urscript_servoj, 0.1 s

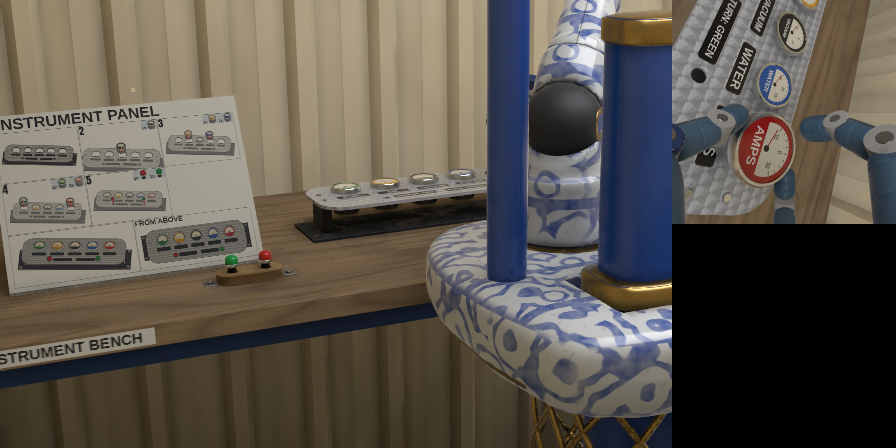R joints 45 44 10 84 44 68 -61, 571 -172 149, 36 64 -68, 92 -12 37, 51, tips 0 -38 147, 19 11 142, -34 21 147. Torso joints 571. Base. Camera -1226 776 554, 91 -31 -28, -33 -94 -4
servoj([0.7807, 0.7692, 0.1717, 1.4657, 0.7631, 1.1839, -1.0700])
rq_move(164)
set_thumb([0.000, -0.038, 0.147])
set_index([0.019, 0.011, 0.142])
set_middle([-0.034, 0.021, 0.147])
set_torso([0.571])
set_base([0.000, 0.000, 0.0000])

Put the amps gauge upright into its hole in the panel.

servoj([0.7621, 0.8042, 0.1713, 1.4153, 0.7617, 1.1813, -1.0462])
rq_move(192)
set_thumb([0.000, -0.025, 0.144])
set_middle([-0.021, 0.006, 0.142])
set_base([0.000, 0.000, 0.0006])
